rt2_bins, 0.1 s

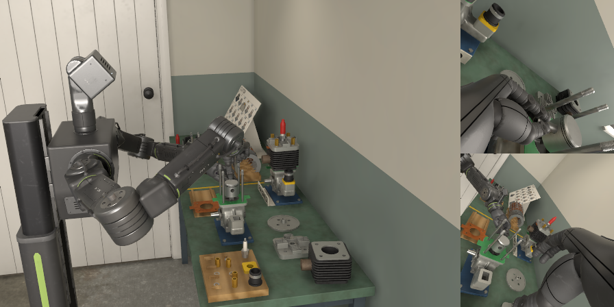R 450 -221 311, 12 29 -95, 36 88 31, 56, tips 13 5 105, 20 73 106, 5 73 106, -9 34 55, -18 33 51. L 487 62 153, 1 -100 -5, -94 -3 34, 1, tips 12 -32 104, 20 -42 106, 5 -50 105, -9 -36 47, -18 -35 43. Base. Camera 236 -1392 776, 16 93 -34, 98 -18 -2

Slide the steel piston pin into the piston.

0 128 128 128 128 128 128 78 128 128 128 128 128 128 128 128 128 128 128 128 128 128 128 128 127 128 128 128 128 255 128 128 128 128 128 128 128 128 128 128 128 128 128 128 128 128 128 128
